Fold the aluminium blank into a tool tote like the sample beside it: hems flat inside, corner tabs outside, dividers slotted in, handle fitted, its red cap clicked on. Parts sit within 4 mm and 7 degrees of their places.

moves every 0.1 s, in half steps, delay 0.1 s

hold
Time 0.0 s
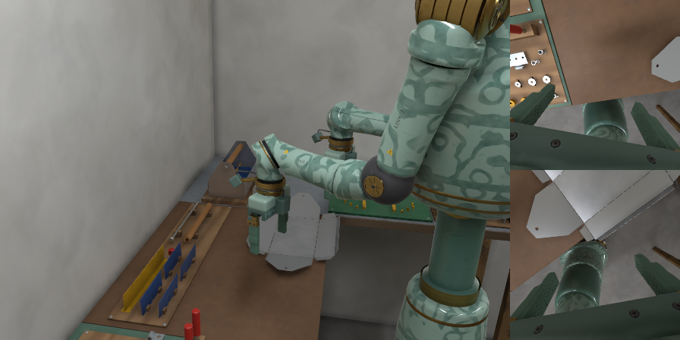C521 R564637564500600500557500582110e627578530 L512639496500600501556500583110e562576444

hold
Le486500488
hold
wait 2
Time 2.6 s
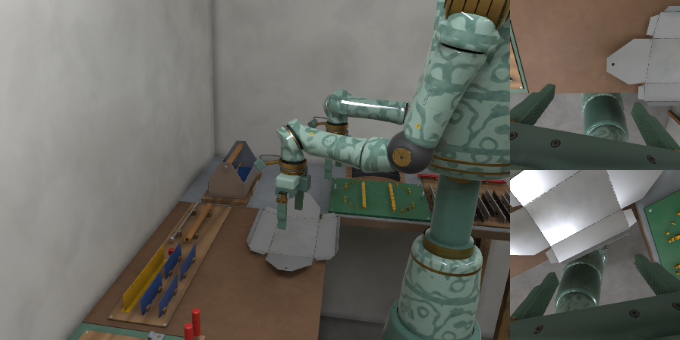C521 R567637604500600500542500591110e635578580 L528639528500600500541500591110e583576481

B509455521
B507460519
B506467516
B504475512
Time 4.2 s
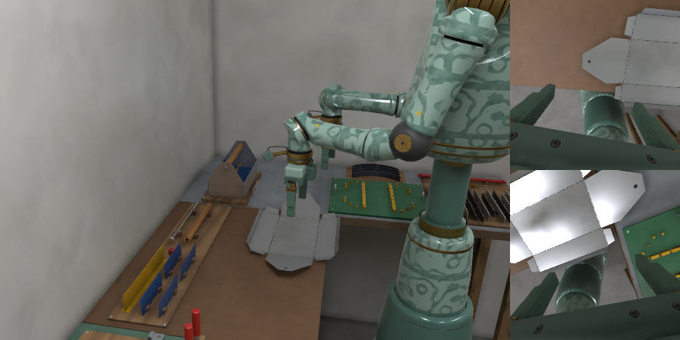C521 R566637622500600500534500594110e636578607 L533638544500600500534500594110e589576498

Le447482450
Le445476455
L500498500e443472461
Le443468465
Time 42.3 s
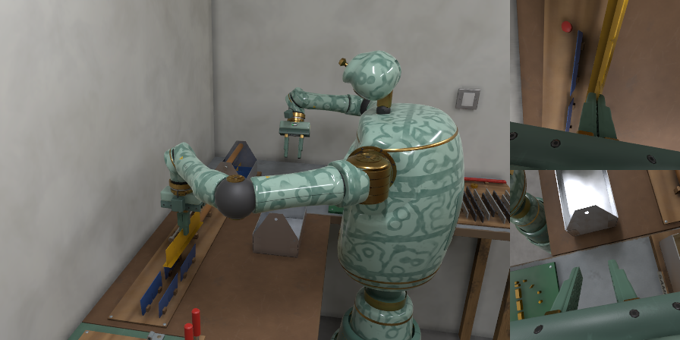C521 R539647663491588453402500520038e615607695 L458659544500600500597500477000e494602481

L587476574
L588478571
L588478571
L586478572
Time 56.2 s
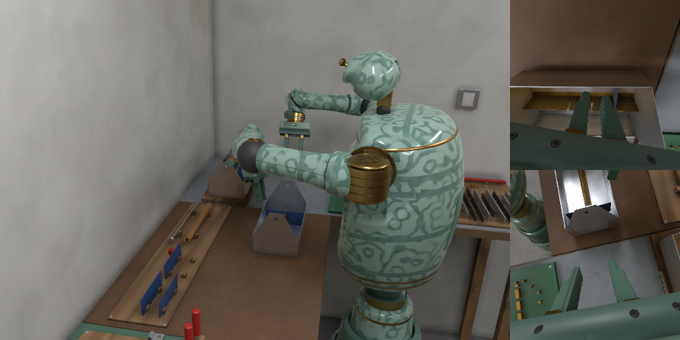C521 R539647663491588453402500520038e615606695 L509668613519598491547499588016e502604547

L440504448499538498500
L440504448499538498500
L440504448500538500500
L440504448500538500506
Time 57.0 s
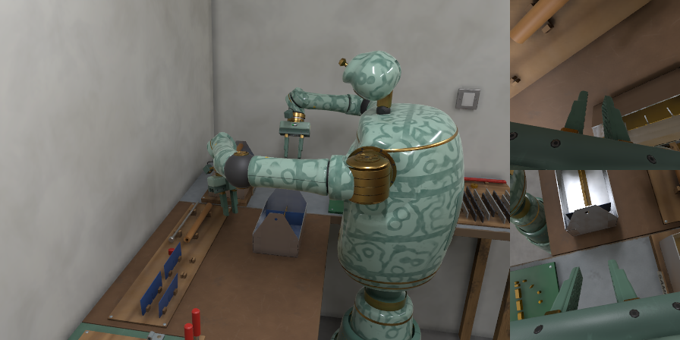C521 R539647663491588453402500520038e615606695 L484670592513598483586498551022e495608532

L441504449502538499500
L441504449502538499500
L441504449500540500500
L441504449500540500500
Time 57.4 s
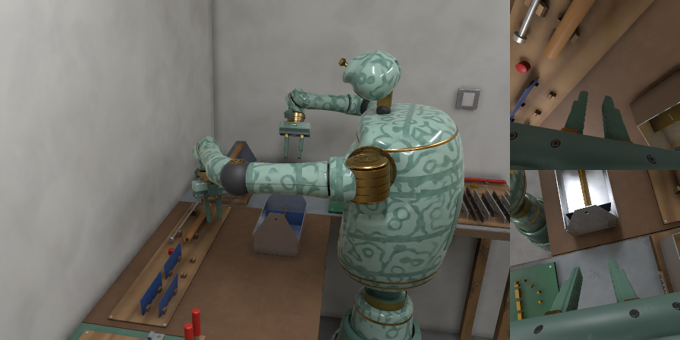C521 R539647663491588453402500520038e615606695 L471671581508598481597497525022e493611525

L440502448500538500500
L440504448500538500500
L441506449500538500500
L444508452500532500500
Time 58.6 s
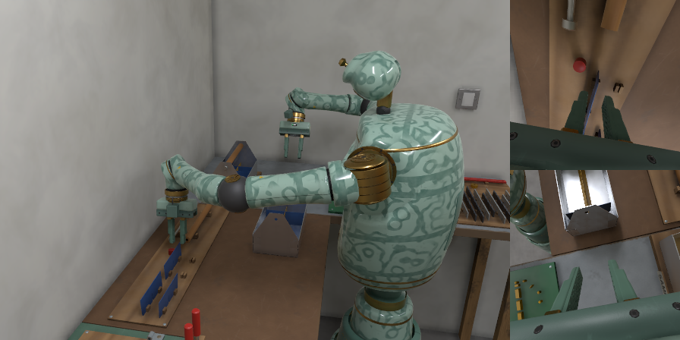C521 R539647663491588453402500520038e615606695 L447678561500598479598496481022e493617516

hold
hold
L501506497499500498500
L499516498
L499528498499500498500
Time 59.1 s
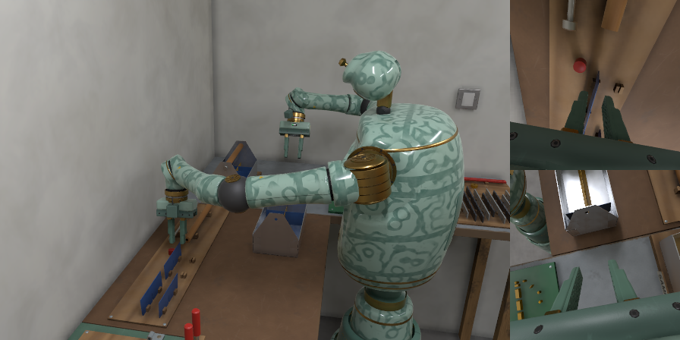C521 R539647663491588453402500520038e615606695 L447679561501598479598495481022e493617517

L502530499
L504522498
hold
hold
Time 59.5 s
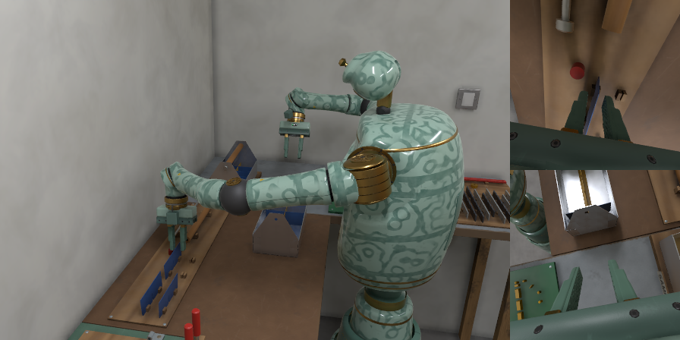C521 R539647663491588453402500520038e615606695 L447684561501598479598494481022e494620518

L500498500500500500478
hold
hold
hold
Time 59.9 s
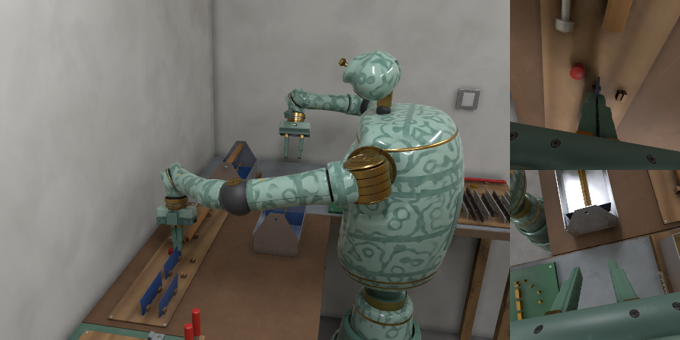C521 R539647663491588453402500520038e615606695 L447684561501598479598494481000e494620519

L500492500
L503456503
L508422508500494500500
L520422522501482502500
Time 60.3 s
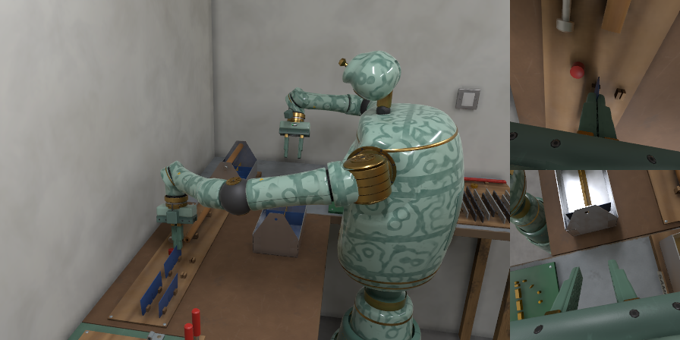C521 R538647663491588453402500520038e615606695 L447681561502598479598494481000e493619518

L535446535498470501500
L544470546498464501500
L547482552498462501500
L548490551500460500500
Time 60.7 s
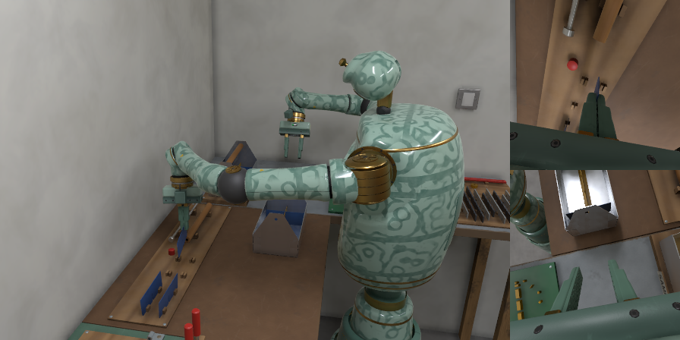C521 R539647663491588453402500520038e615606695 L454669569505598479600496502000e493611521

L549494553500460500500
L549494553500462500500
L549494553500462500500
L549494553500462500500
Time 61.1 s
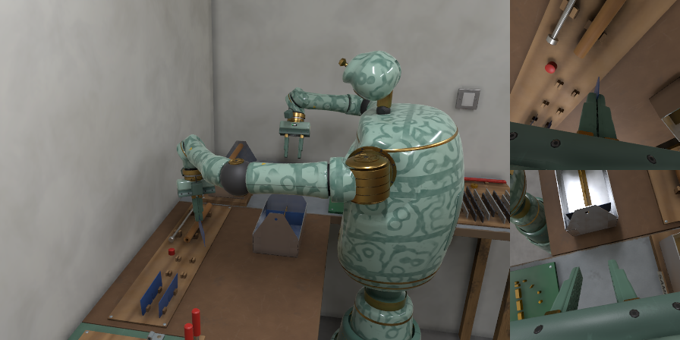C521 R539647663491588453402500520038e615606695 L463667579509598480596496527000e494610526

L550494555498462501500
L547494554499462503500
L547494554501462502500
L548494551500462500500
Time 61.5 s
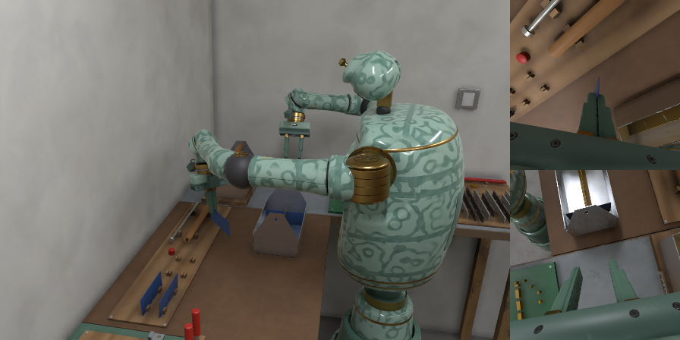C521 R539647663491588453402500520038e615606695 L473666590514598483585497552000e496608534

L549494553500462500500
L550494550500462500500
L553494547501462502500
L558494542499462503500
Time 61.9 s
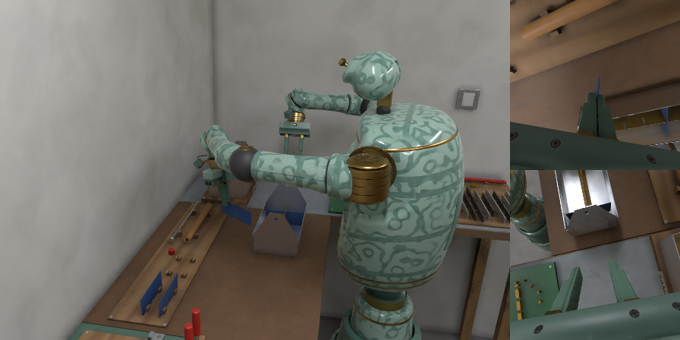C521 R539647663491588453402500520038e615606695 L485665602518598487565498576000e499606541

L562496536498462501500
L566496530500462500500
L566496521500462500500
L568498512500462500500
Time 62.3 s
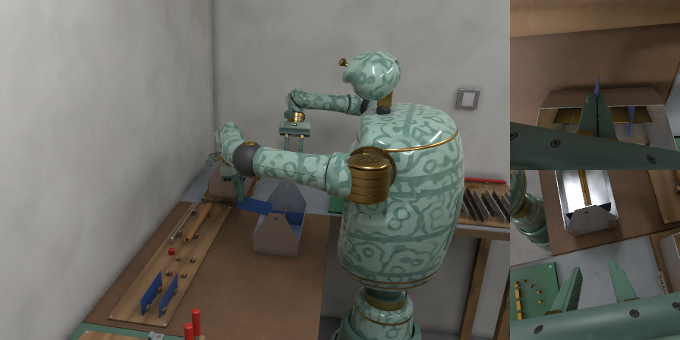C521 R539647663491588453402500520038e615606695 L496665609519598491545499589000e500604543

L570500505500464500500e493478483
L566500502500474500500
L561502500500486500500
L546508500500494500500
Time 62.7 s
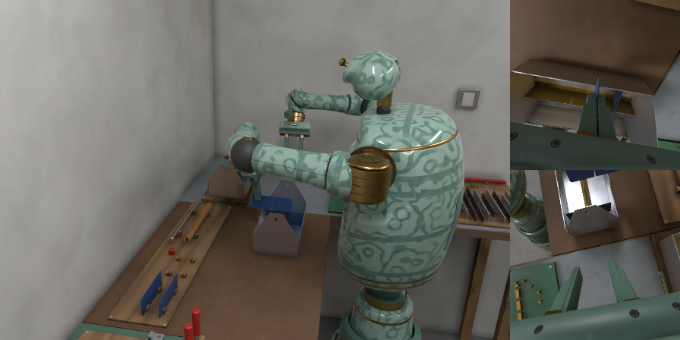C521 R539647663491588453402500520038e615606695 L510665610520598496523500597000e499600541

L526512500
L513510499
hold
hold
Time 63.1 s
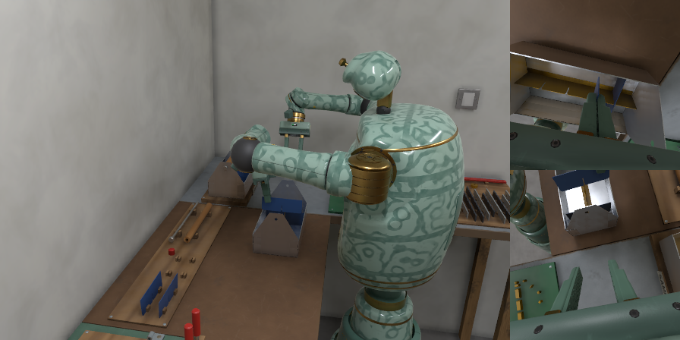C521 R539647663491588453402500520038e615606695 L516667610520598496520500598000e499600541

hold
L507506497
L514516496499500498500
L512528497
L506540499
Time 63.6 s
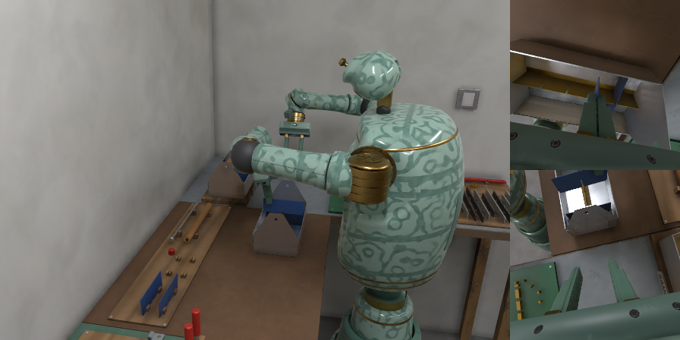C521 R539647663491588453402500520038e615606695 L518669610521598496520500598000e499601541

L502552499
L500556500
L499554498
L499546498
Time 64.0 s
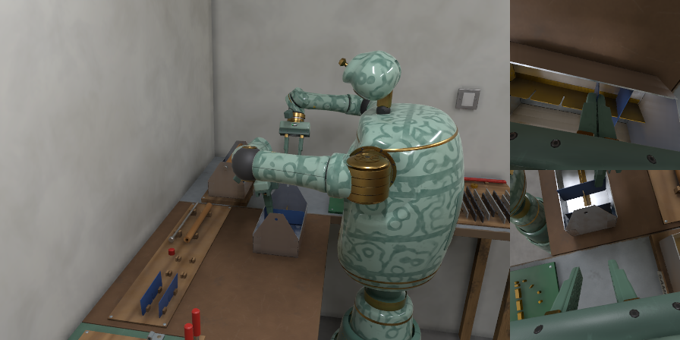C521 R539647663491588453402500520038e615606695 L518679610521598496520500598000e500608542

L504536498
L502520499
hold
L501510497
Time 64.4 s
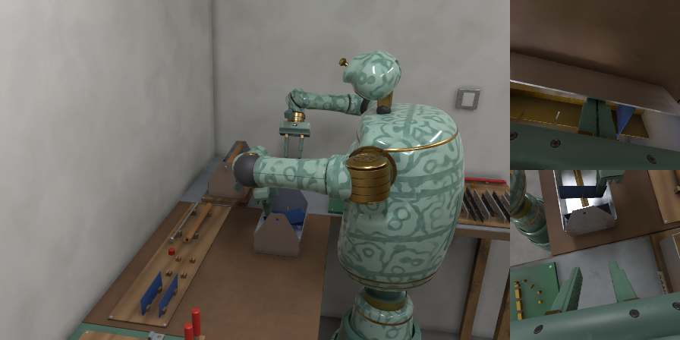C521 R539647663491588453402500520038e615606695 L518684610522597496520500598000e501612542

hold
hold
L502504499501500502516
hold
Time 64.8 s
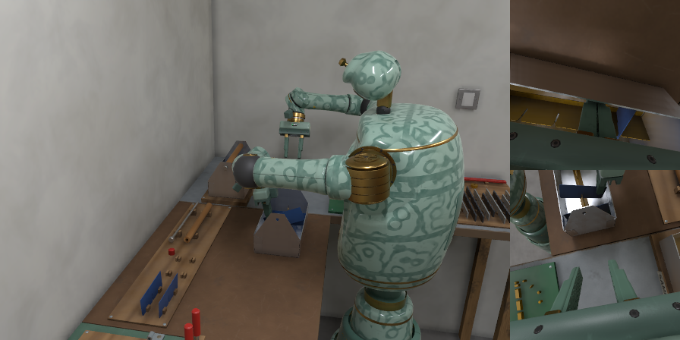C521 R539647663491588453402500520038e615606695 L518685610522597496520500598000e501612542

hold
hold
L500494500
L499460498
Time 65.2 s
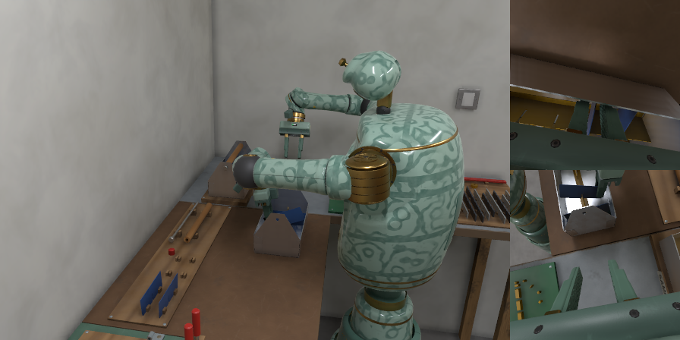C521 R539647663491588453402500520038e615606695 L518686610521598496520500598016e501613542

L498418494501502502500
L483412475499512503500
L468436451498528501500
L453466433498536501500
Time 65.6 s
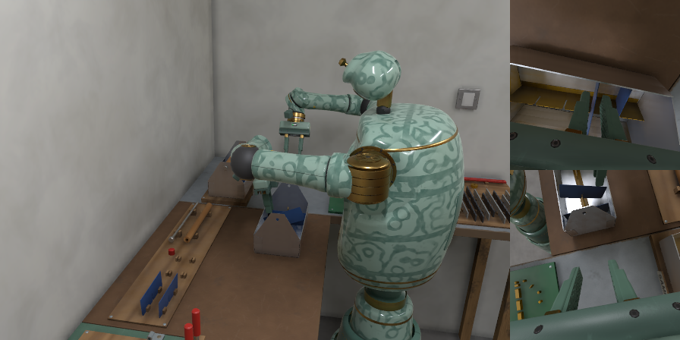C521 R539647663491588453402500520038e615606695 L517673608520598496523500597016e499604540

L448486427498540501500
L447498423498540501500
L447502423498540501500
L447504423498540501500
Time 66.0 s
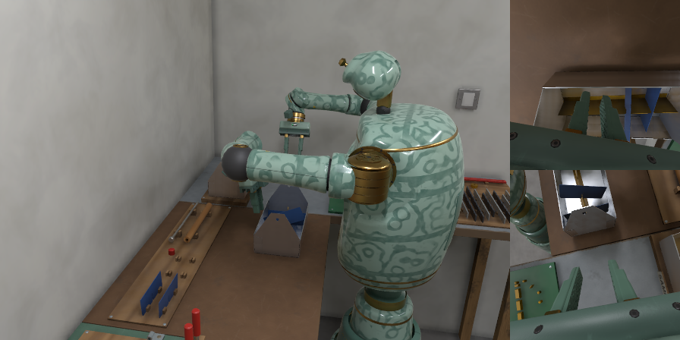C521 R539647663491588453402500520038e615606695 L505669592517598489551500586016e493602524

L448504425498540501500
L447504423498540501500
L445504424498540501506e493514438
L445504424498540501500e495516439
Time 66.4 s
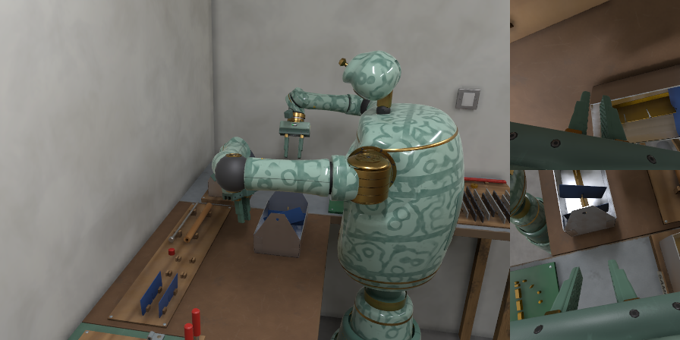C521 R539647663491588453402500520038e615606695 L495670578513598485571501570016e491603515

L446504425496540502500e498514440
L448502425497540503500
L448502427499540503500
L446502425498540501500
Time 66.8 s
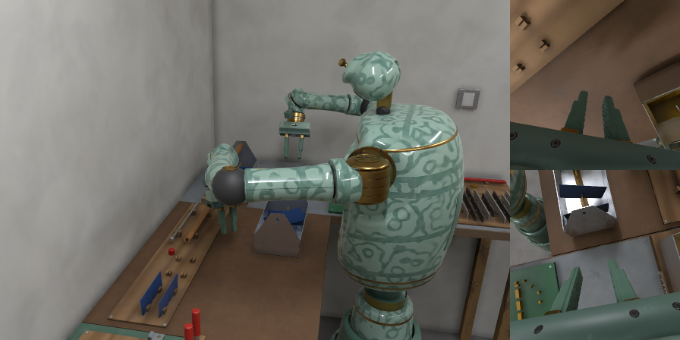C521 R539647663491588453402500520038e615607695 L484670563507598481588502547022e490607502

L446504425498538501500
L446504425498540501500
L446504425499540503500
L446502425499540503500
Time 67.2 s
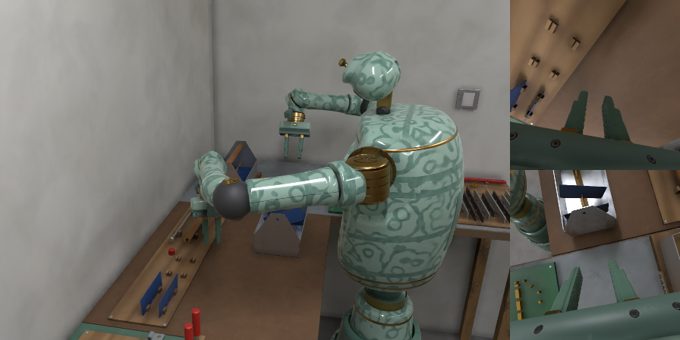C521 R539647663491588453402500520038e615607695 L473671547501598480598503520022e492609489

L446504425499540503500
L447504427498540501500
L449504428498538501500
L453508433498528501500
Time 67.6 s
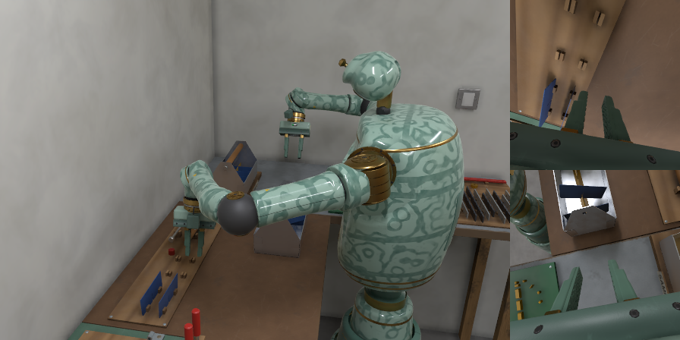C521 R539647663491588453402500520038e615607695 L461672532494598480600504491022e495612478

L459512441499514503500
L472520460
L487526480
L496520495500500500500
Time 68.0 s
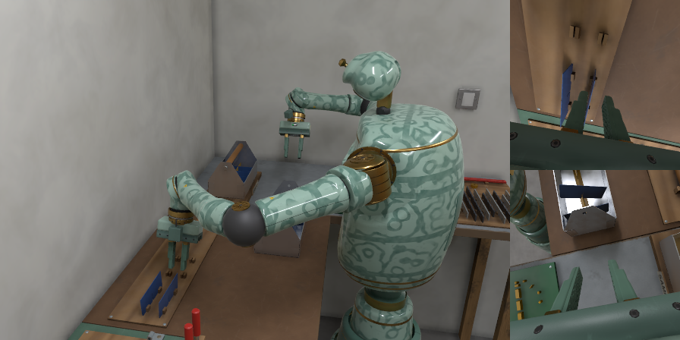C521 R539647663491588453402500520038e615607695 L453675520491598480598504478022e498615471

L500510500
hold
hold
hold
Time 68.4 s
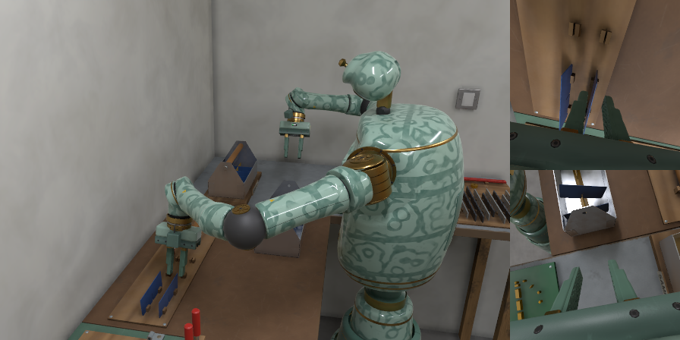C521 R539647663491588453402500520038e615607695 L452678520491598480598504478022e499616472

L497508499
L495520498500498500500
L495530498
L497532499
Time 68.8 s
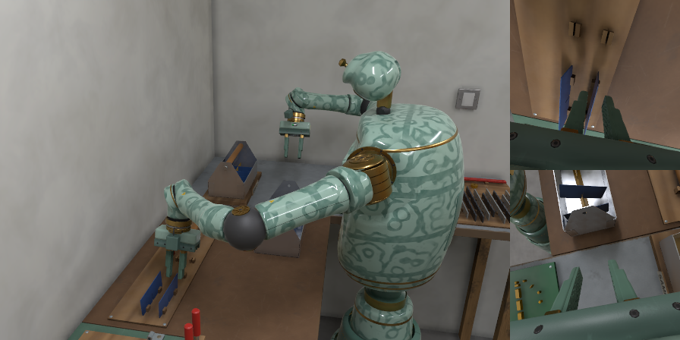C521 R539647663491588453402500520038e615607695 L451681519492598480598504479022e499617472

L500520500
hold
hold
L502500499501500502478
hold
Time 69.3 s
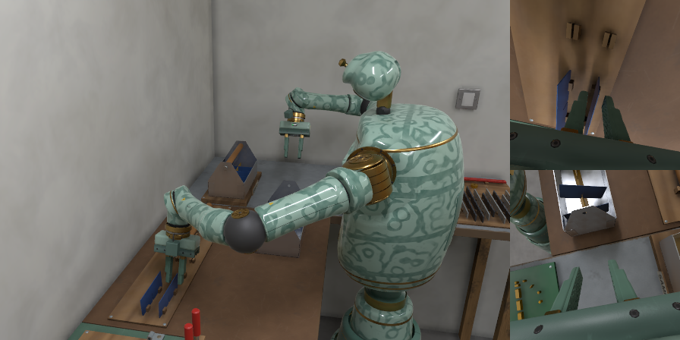C521 R539647663491588453402500520038e615607695 L451684519491598480598504479022e499619473

hold
hold
L500492500
L502454506
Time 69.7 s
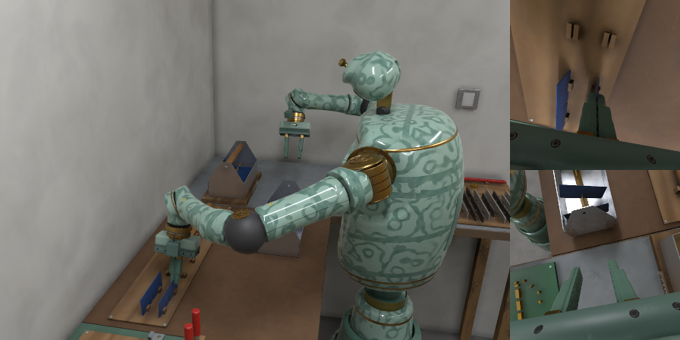C521 R539647663491588453402500520038e615607695 L451684519491598481598505479000e499619473

L508414514500498500500
L519412538500486500500
L532434563501472497500
L539458579501464497500
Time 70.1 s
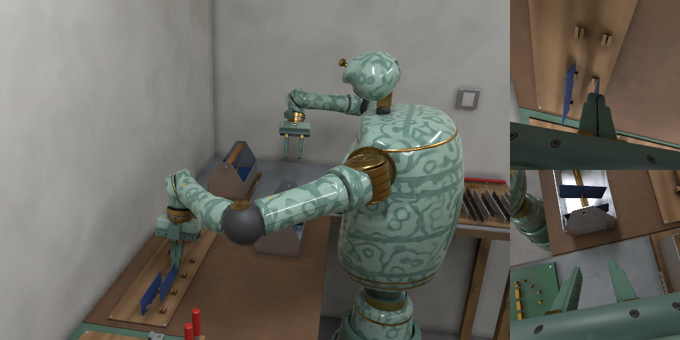C521 R539646663491588453402500520038e615607695 L453671523491598481598505483000e497613473

L541470585501460497500
L544478586501460497500
L544478586502460499500
L544478586500460500500
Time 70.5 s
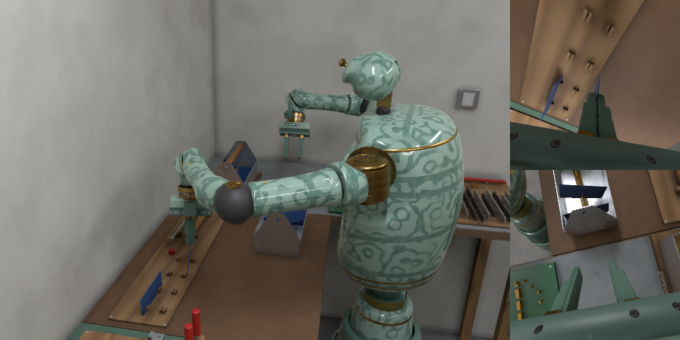C521 R539647663491588453402500520038e615607695 L461664540499598480599504510000e493607485

L542478586501460497500
L543478588501460497500
L544478586502460499500
L544478586502460499500
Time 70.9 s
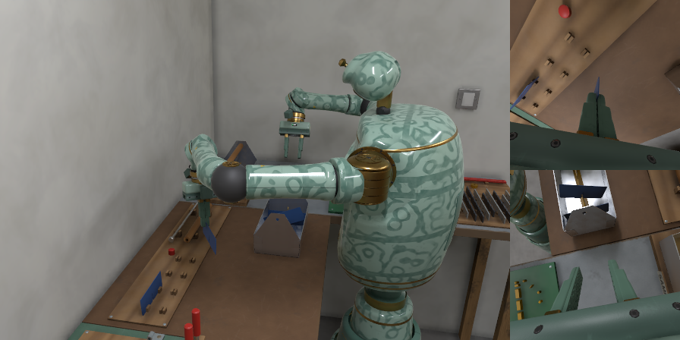C521 R539647663491588453402500520038e615607695 L470660558505598480592503538000e490601500

L542480586502460499500
L542480586502460499500
L545480587502460499500
L548478584502460499500
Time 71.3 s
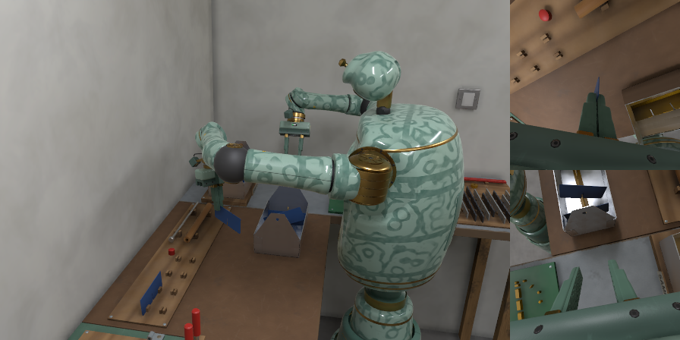C521 R539647663491588453402500520038e615607695 L479656576511598483577502563000e491595515

L554480579502460499500
L564482568502460499500e516484546
L576486554502460499500e512488532
L588492536504460498500e506484508
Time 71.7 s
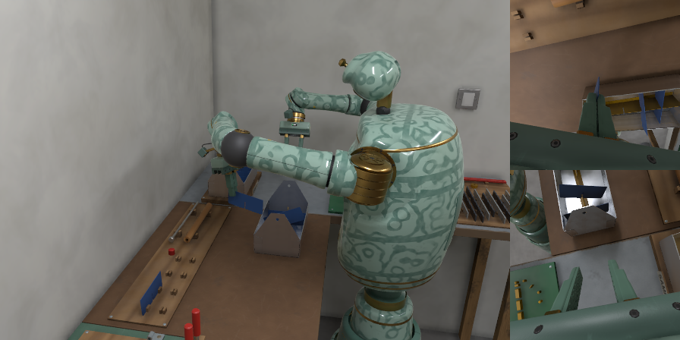C521 R539647663491588453402500520038e615606695 L492652593516598488553502585000e495590529

L593500518503460497500
L587520506501462497500
L574540500501464497500
L548556499502476499500
